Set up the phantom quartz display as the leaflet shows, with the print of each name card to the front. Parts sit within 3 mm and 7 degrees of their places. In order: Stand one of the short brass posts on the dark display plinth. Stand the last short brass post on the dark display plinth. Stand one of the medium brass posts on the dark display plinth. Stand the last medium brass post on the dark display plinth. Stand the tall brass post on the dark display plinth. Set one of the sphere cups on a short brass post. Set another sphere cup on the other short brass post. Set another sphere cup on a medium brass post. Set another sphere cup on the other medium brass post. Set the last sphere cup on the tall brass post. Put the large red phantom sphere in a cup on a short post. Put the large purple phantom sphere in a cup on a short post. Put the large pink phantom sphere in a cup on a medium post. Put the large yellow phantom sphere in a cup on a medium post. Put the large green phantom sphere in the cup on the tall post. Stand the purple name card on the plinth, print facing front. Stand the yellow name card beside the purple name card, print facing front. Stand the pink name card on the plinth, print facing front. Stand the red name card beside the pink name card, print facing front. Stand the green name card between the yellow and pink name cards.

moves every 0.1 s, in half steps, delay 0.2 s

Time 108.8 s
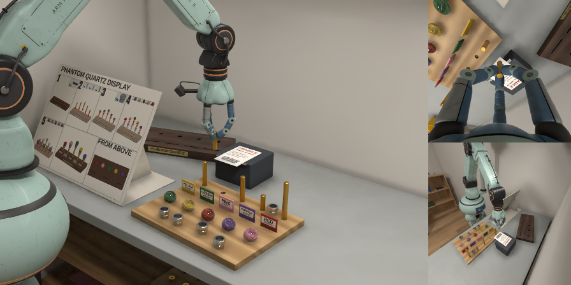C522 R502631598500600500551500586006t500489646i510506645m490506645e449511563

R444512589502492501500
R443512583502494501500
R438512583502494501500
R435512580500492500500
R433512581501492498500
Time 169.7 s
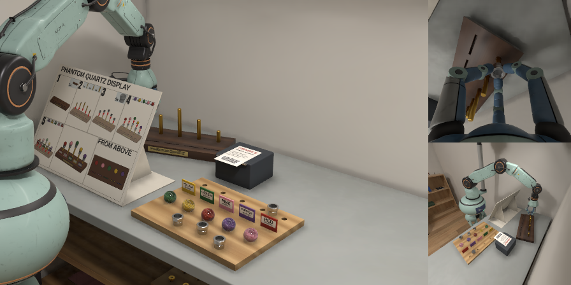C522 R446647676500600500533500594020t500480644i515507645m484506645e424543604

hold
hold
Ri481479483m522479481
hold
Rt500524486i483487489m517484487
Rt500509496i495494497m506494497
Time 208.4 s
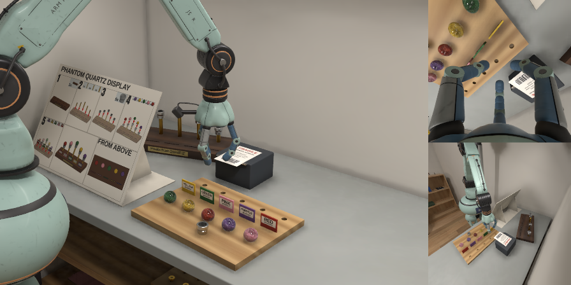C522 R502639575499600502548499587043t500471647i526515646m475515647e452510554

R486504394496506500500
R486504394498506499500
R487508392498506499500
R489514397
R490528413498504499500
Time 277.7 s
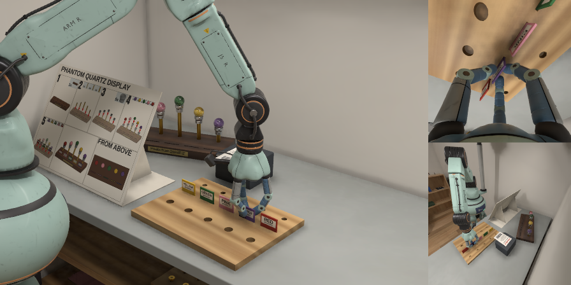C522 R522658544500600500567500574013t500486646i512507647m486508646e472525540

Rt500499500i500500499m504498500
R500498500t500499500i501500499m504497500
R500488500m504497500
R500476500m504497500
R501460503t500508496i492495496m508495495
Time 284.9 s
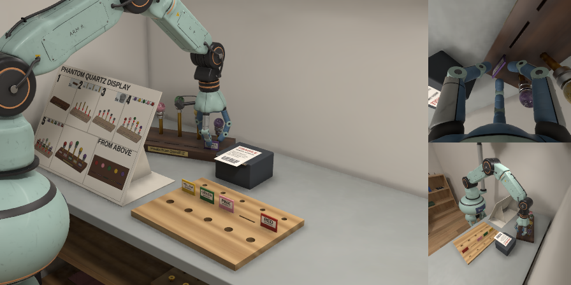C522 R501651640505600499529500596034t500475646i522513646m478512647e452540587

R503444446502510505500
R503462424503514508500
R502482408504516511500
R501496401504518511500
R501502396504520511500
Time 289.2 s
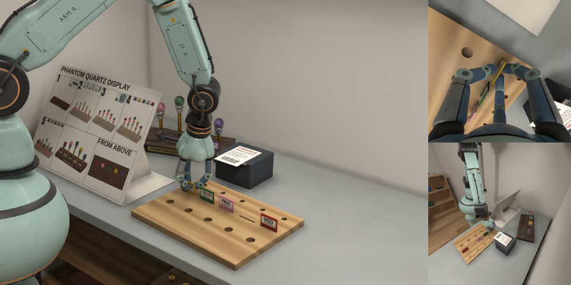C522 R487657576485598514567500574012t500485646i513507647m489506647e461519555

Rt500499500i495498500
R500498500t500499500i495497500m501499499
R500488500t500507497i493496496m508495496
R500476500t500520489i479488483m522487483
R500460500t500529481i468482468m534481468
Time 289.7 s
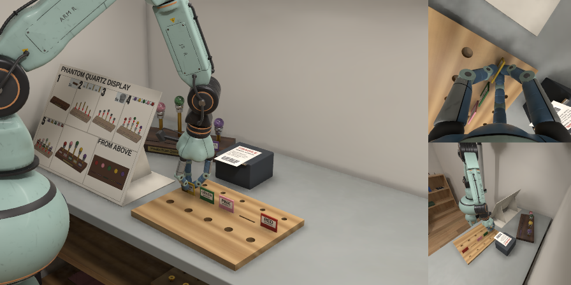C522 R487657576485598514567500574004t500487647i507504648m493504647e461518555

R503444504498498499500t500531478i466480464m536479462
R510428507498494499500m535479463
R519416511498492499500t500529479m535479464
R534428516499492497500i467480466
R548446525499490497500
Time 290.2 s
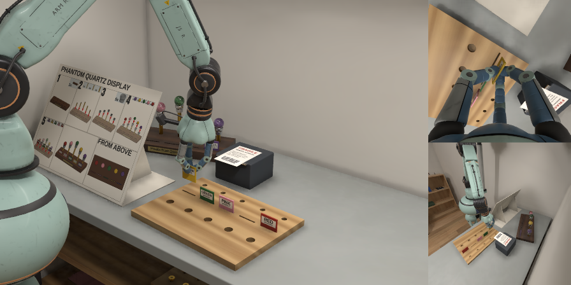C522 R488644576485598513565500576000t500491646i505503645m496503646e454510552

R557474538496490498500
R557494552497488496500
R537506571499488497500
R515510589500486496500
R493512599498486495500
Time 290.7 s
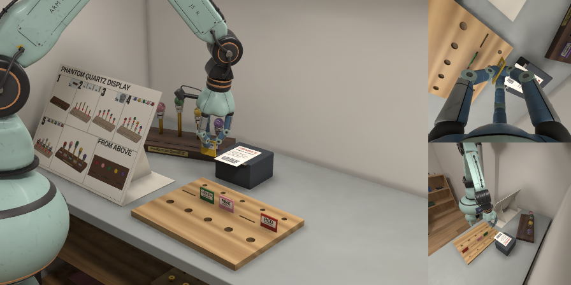C522 R501632585487599510558500582000t500491646i505503645m496503646e453510554

R479510601498486495500
R468510600499484493500
R462512599498484495500
R460510598498486495500
R461512596500488496500
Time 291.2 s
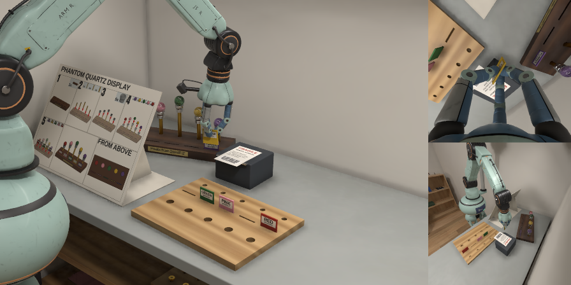C522 R499635611490599506546499589000t500491646i505503645m496503646e452518567

R459514596500488496500
R459520591499490497500
R466532577501492498500
R475542557501494498500
R487546532
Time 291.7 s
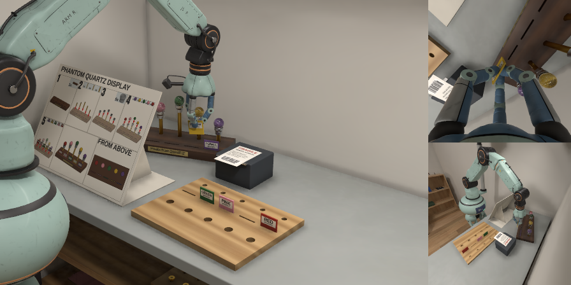C522 R489639637493600503535500594000t500491646i505503645m496503646e447527582

R495542511
R499526502
hold
hold
hold
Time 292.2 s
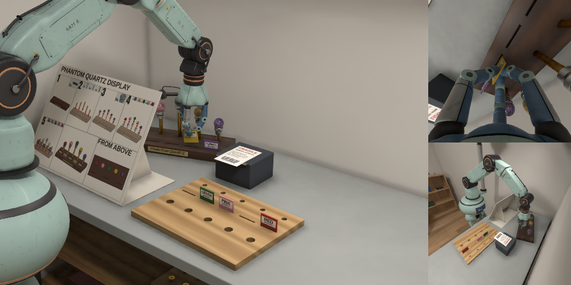C522 R485649646494600502532500595000t500491646i505503645m496503646e447536588

hold
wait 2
R500506500501502498500
R502512501499504497500
R502514501
R500512500
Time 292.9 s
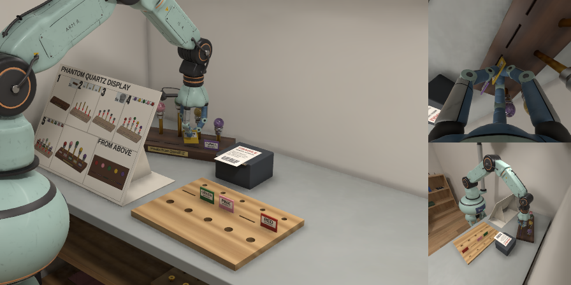C522 R485650645495600503533499594000t500491646i505503645m496503646e447536588

R496508500
R493504501
R499506502503500508500
R505508498506500516500
R509512495505500518500
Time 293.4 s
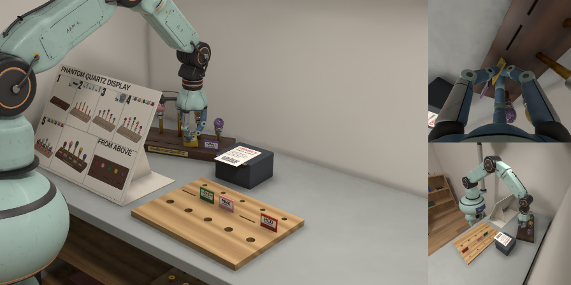C522 R485652646494600503534499594000t500491646i505503645m496503646e447537589

R508514497504500515500
R505512498504500511500
R503510499
hold
R500502500
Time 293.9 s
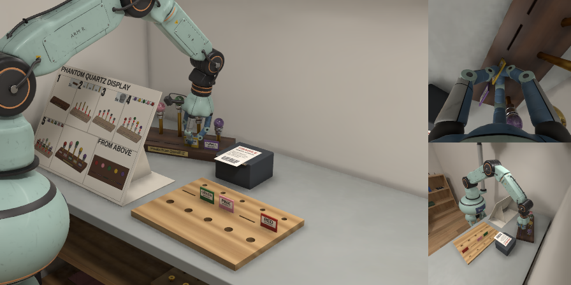C522 R486655645481598507534500594000t500491646i505503645m496503646e452543588

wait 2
Rt500516491i481489486m520488485
R500500500t500499500i499500500m501500500
Rt500498500i502501500m498501500
Rt500496500i503502500m497502500
Rt500490499i509505499m489505499
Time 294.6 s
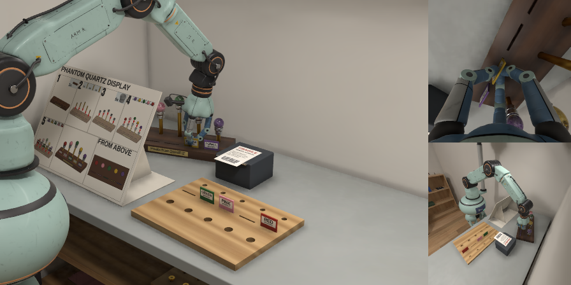C522 R486655645482598507534500594000t500490646i506504646m495504646e452543588

Rt500483500i513507500m486507500
Rt500489500m487506500
Rt500496501
hold
Ri502501500
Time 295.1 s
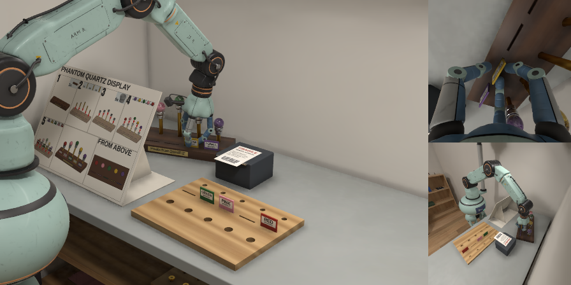C522 R486656645481598507534500594029t500474646i518511646m482511646e452543588

hold
hold
R500498500
R500496500
R500494500
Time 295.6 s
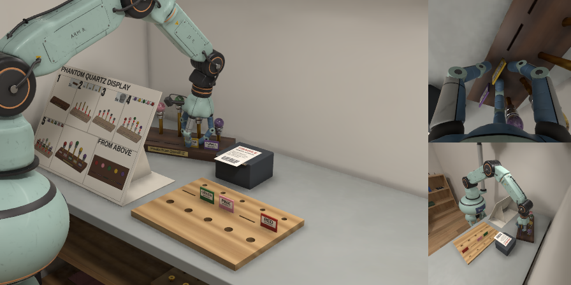C522 R486656645482598507534500594034t500475647i522513646m479512646e452543588

R500492500
R500480500
R500462500
R502446490498502499500
R507432477499504497500
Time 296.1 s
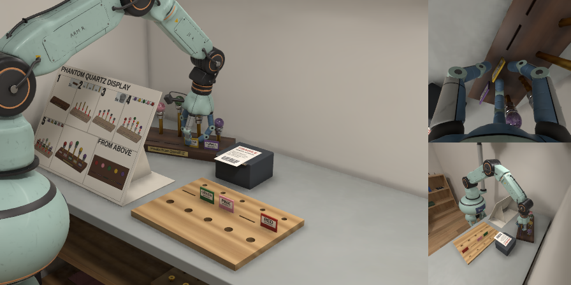C522 R486653645482598507534500594034t500475647i522513646m479512646e452541587

R513438455499506497500
R521454428497508496500
R526476408495510496500
R528490398495512496500
R529500397495514496500
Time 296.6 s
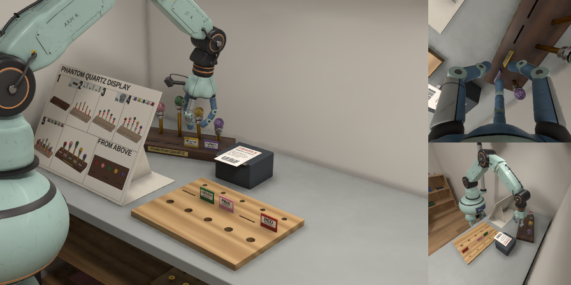C522 R489638635484599507538500592034t500475647i522513646m479512646e450527580

R528502398496514494500
R527502398494514493500
R528502396494514495500
R529504397494514493500
R529504397494514493500
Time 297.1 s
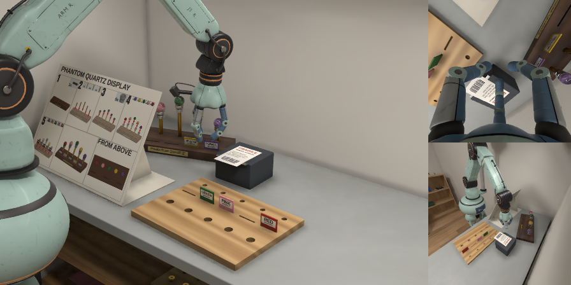C522 R496637606491599505550500586034t500475647i522513646m479512646e451516566

R528502396495514496500
R528502398496514494500
R529506397494512493500
R528508398495510496500
R524518407497510496500
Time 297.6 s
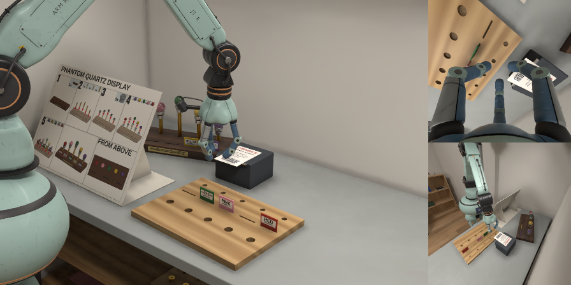C522 R504638577497600503562500579034t500475647i522513646m479512646e454511554

R520532425497508496500
R513540453
R506544478
R501536494498500499500
hold
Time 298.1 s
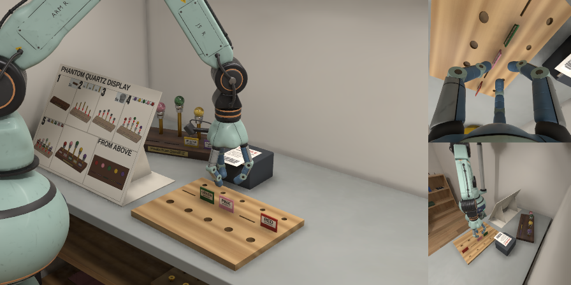C522 R510645555500600501567500574034t500475647i522513646m479512646e460513545

hold
hold
hold
R502512501
R502524501
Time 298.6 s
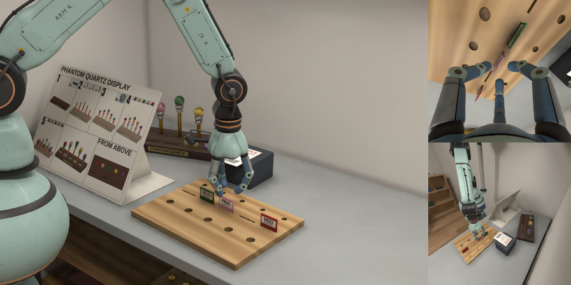C522 R510649554500600500567500574034t500475647i522513646m479512646e462516545

R500528500
R500526500
R500522500
R500518500
R500510500
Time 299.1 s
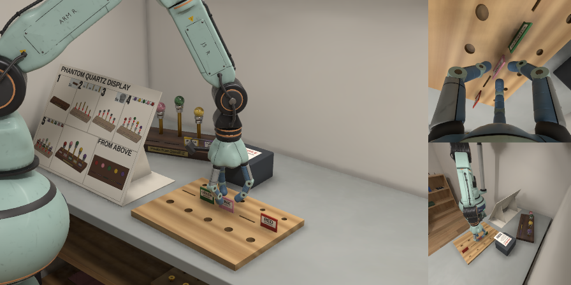C522 R511655554500600500567500574034t500475647i522513646m479512646e465519546

hold
R500500500
hold
Rt500505500i496498500m504498500
hold
Rt500505500
Rt500505500i496498500m504498500
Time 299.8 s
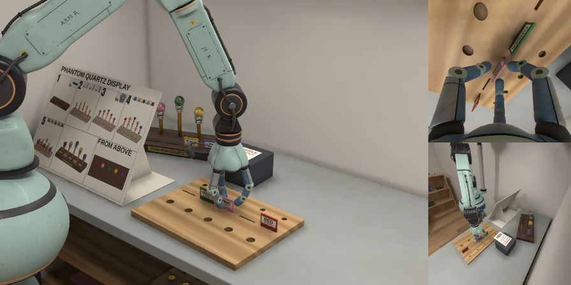C522 R511657554500600500567500574032t500476647i521512646m479512646e466521547

Rt500505500i496498500m504498500
Rt500505500i496498500m504498500
Rt500505500i496498500m504498500
Rt500505500i496497500m504498500
Rt500505500i496497500m504498500
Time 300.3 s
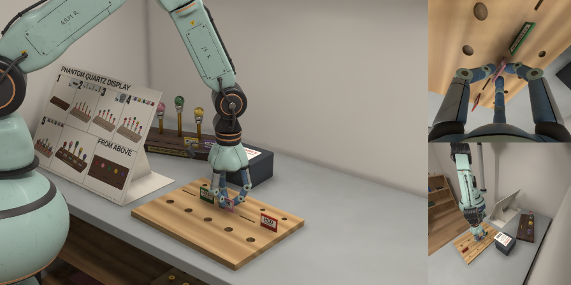C522 R511657554500600500567500574018t500484647i515509646m485509646e466521547

Rt500505500i496497500m504498500
Rt500505500i496497500m504497500
Rt500500499i500500499m504497500
R500498500i501500499m505496499
R500490500m506496499
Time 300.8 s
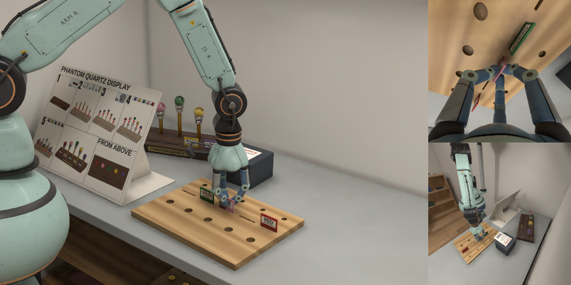C522 R511657554500600500567500574007t500490648i511506647m490507647e466521547

R500476500500498500500t500515493i485491492m514491491
R499462502t500526485i472484479m525484478
R498448504t500533476i465480467m532479465
R498430514498496499500t500531477m531479466
R497418530498494499500
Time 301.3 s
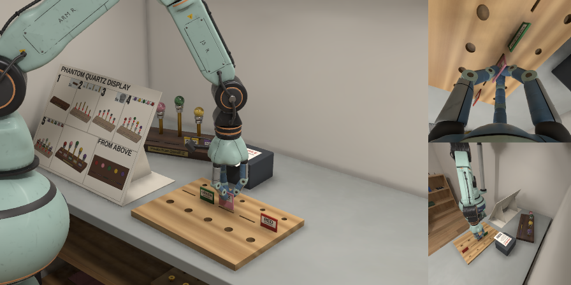C522 R511652555500600500567500575000t500492646i507505645m496505646e464517546

R494428550498494499500i469480469m532479466
R491446569499494497500
R488474585499492497500
R486492600498490499500
R484504603498490499500t500530479
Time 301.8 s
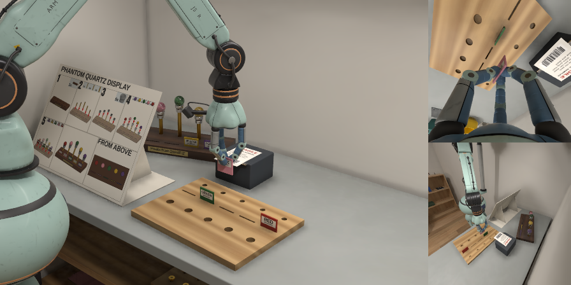C522 R509634565502600499563500578000t500492646i506505644m496505646e452507548

R485506606499490497500
R480506601500490496500
R473506602500490496500t500529478
R469506598499490497500
R461508596499488497500
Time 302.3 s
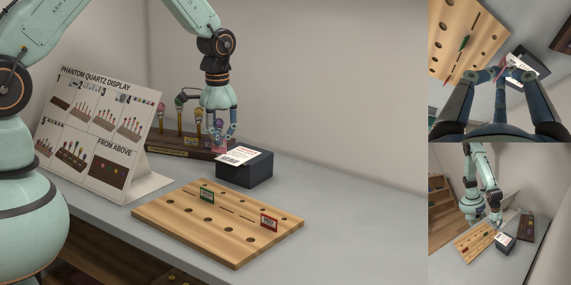C522 R505633593505600497556500583000t500493646i506505644m496505646e450511561

R453508593501488498500
R446508590501488498500
R440506584500490496500
R434506579500490496500
R427506574499490497500
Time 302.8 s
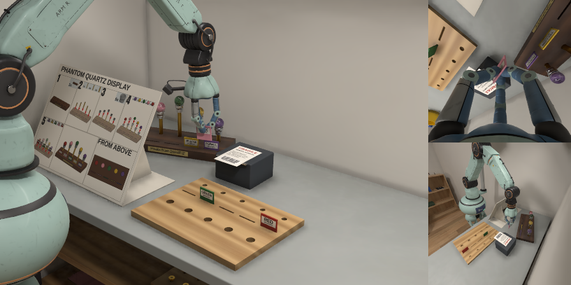C522 R494635619508600496546500589000t500493646i506505644m496505646e444516574

R423506569499490497500
R422506567499490497500
R420508566500492500500
R420512566500492500500
R424516561501494498500
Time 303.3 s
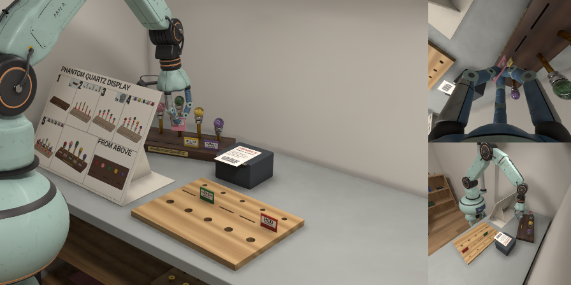C522 R474637640512599496538500593000t500493646i506505644m496505646e434519585

R435528553501494498500
R452538539
R474544521500498500500
R490542506
R497526501
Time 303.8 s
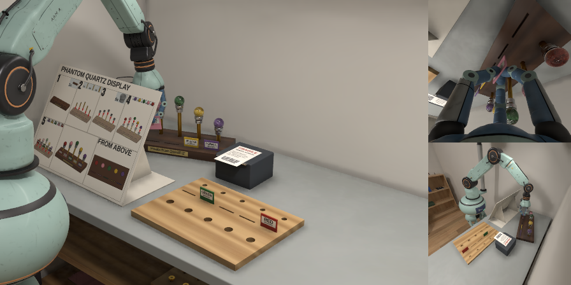C522 R456643655513599496533500595000t500493646i506505644m496505646e426526595

hold
hold
hold
R504504497500502500500
R504506495498504499500
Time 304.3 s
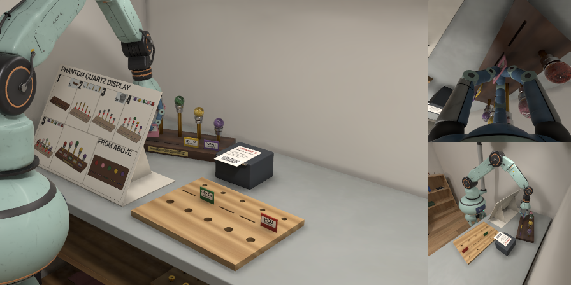C522 R455649656513599496532500595000t500493646i506505644m496505646e426530597

R502508496
R501508498
R500510500
R500510500
R495508502
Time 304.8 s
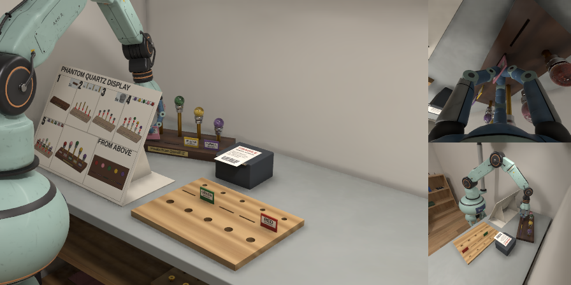C522 R455651655513599495534500594000t500493646i506505644m496505646e426531598

R495506502499500502500
R500506500503500508500
R505508498506500516500
R508510497505500518500
R508512497506500516500
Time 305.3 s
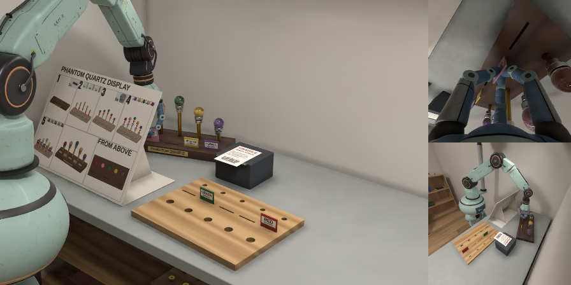C522 R455653655509599496534501594000t500493646i505505644m496505646e427533598

R505512498
R504510497501500503500
hold
hold
Rt500516491i482488487m518488486
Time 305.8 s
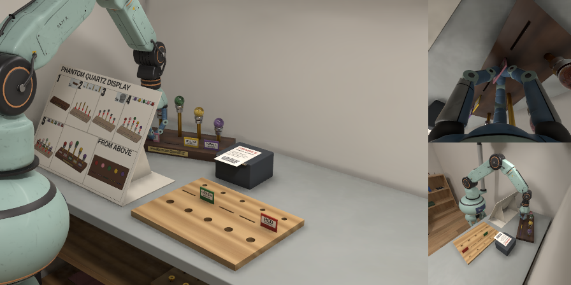C522 R456655655500600499534501594000t500493646i506505644m496505646e432534597

Rt500499500i499500500m501500500
Rt500498500i502501500m498501500
Rt500496500i503502500m497502500
Rt500490499i509504500m490504499
Rt500483500i512505501m486506500
Rt500487500i511504501
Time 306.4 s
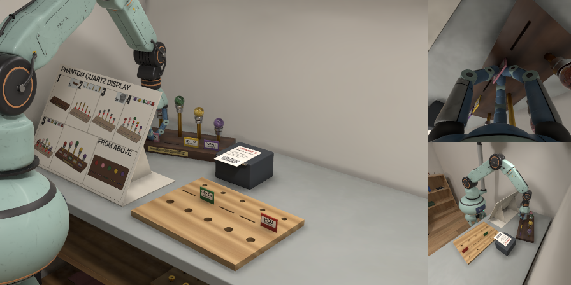C522 R456656655500600499534501594004t500490646i508507645m494507646e432534597

Rt500494501i507503501m492503501
hold
Rm498500500
hold
R499498502
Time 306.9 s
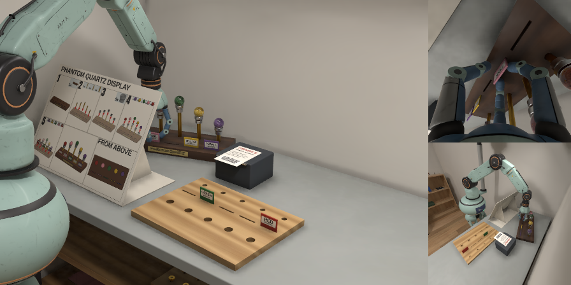C522 R456656655500600499534501594033t500475647i521512646m479513647e432535597

hold
R500498500
R501496498
R502492501
R500480500
R500464500
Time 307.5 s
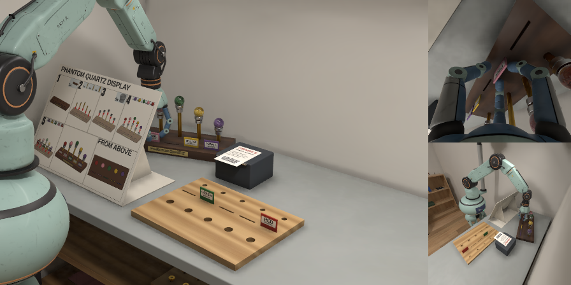C522 R456655655500600499534501594033t500475647i521513646m479513646e431534597

R505446494
R514434485500502500500
R531438468500504500500
R548454450500506500500
R560472434499506502500
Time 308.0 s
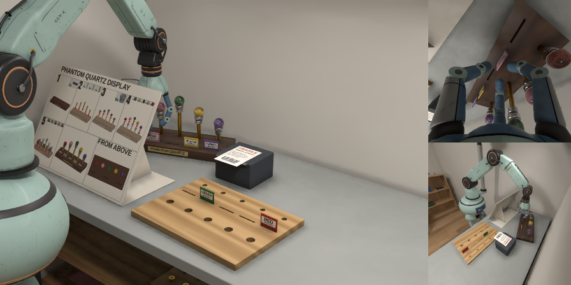C522 R457643653500600499534500594033t500475647i521513646m479513646e431526592

R567488425497506501500
R570498423498506499500
R570502423500508500500
R570502423500508500500
R570502423498508499500
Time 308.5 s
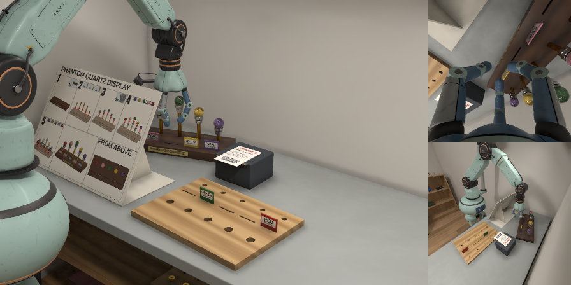C522 R473637635500600500539501592033t500475647i521513646m479513646e437518581

R568502422498510499500
R567502419500510500500
R563502419500508500500
R562500417499510497500
R561500414499510497500
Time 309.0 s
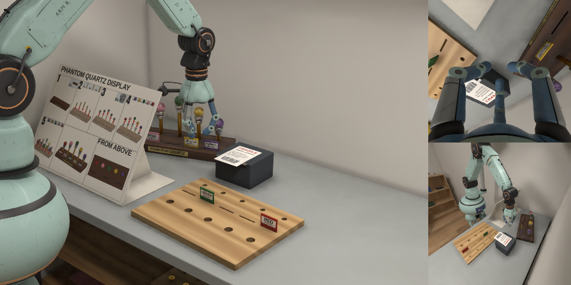C522 R492637614499600500547500588033t500475647i521513646m479513646e446516571

R557502412498510499500
R556502411498510499500
R551502411500508500500
R547502410500508500500
R547502407498510499500
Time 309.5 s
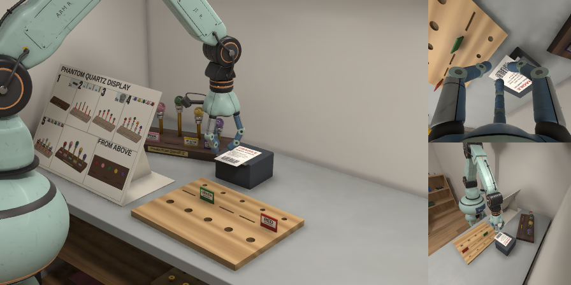C522 R508638589500600500555500583033t500475647i521513646m479513646e454515560

R544502408498510499500
R543502405500508500500
R544502403500506500500
R544502403498508499500
R542504407498508499500
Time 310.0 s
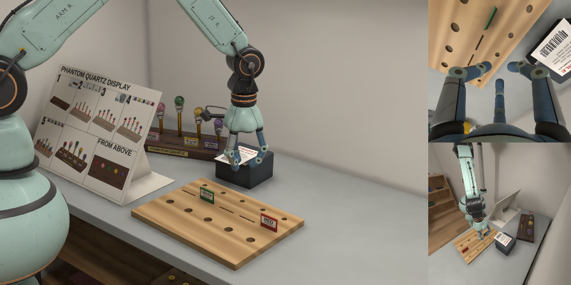C522 R520638564500600501562500579033t500475647i521513646m479513646e461515548

R542508407498506499500
R538518416498504499500
R528530436500504500500
R518540458
R509544482
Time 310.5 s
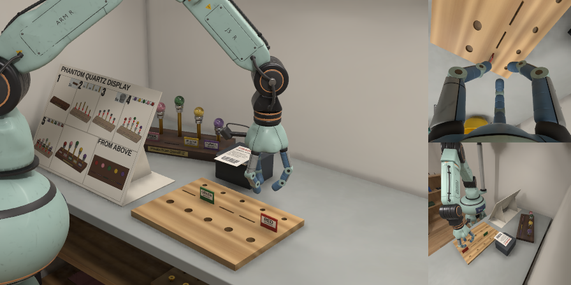C522 R532640539500600500566500575033t500475647i521513646m479513646e468520536

R502534496
R499514502
hold
R500500500
hold
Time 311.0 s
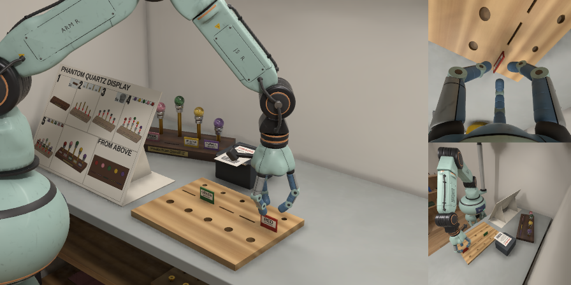C522 R534649533499600500567500574033t500475647i521513646m479513646e473526533

hold
R500512500
R500524500
R500528500
R500526500
R500524500
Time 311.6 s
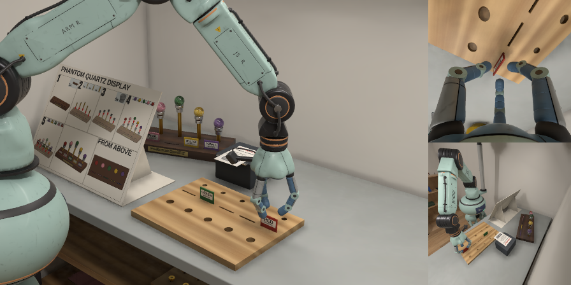C522 R534652533499600500567500574033t500475647i521513646m479513646e474528533

R500518500
R500510500
hold
hold
hold
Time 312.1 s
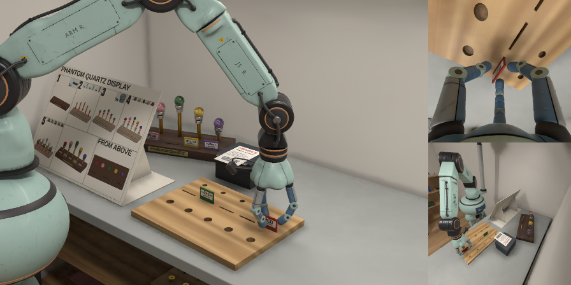C522 R534657533500600500567500574033t500475647i521513646m479513646e476531533

Rt500505500i497498501m504498501
Rm504498501
Rt500506500i496497500m504497500
Rt500506500i495497500m506496500
Rt500505500i495497500
Rt500506500i495497500m505497500
Rt500505500i495497500m506497500
